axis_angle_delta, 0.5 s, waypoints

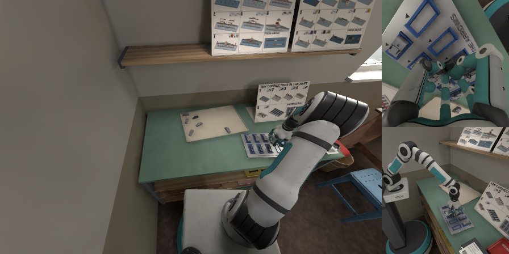R 507 -375 66, 0 1 -100, 4 100 1, 12, tips 0 -15 146, 25 -8 108, 8 11 147, -8 11 146, -25 -9 108. Base. Camera 19 185 794, 64 1 -77, 1 -100 0

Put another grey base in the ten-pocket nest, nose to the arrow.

position: -2.5 -4.0 -1.6; rotation: -0.11 0.01 0.99 3.8; gripper: 0.0; thumb: 0.0 0.8 -0.4; index: 0.0 0.0 0.0; middle: -0.3 -0.6 -0.3; ring: 0.3 -0.6 -0.4; little: 0.0 0.0 0.1
base: 0.0 0.0 0.0
